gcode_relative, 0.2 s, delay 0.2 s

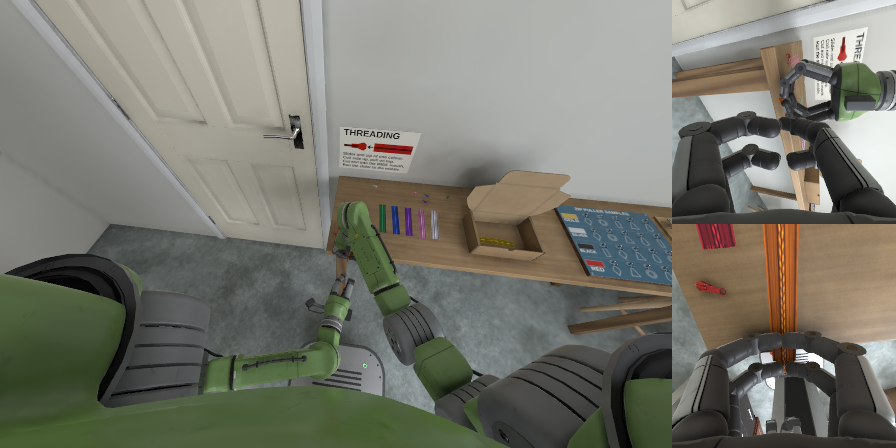R 467 10 -2, 3 0 -100, -9 -100 0, 0, tips 18 -8 130, 18 5 130, -18 9 131, -18 -9 131. L 364 18 27, 96 -11 -26, 23 -19 95, 0, tips 0 0 147, 18 -11 108, -18 -11 109, -18 12 109. Base. Camera 101 10 750, 54 7 -84, 13 -99 0

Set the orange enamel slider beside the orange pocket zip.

T1 G91 G1 X-0.9 Y0.0 Z0.1 A0.0 B0.0 C0.0 S0.4
T1 M100 (thumb) 0.0 0.8 -1.2
T1 M100 (index) 0.0 -1.3 -0.8
T1 M100 (middle) 0.0 -1.0 -0.8
T1 M100 (ring) 0.0 1.0 -0.8
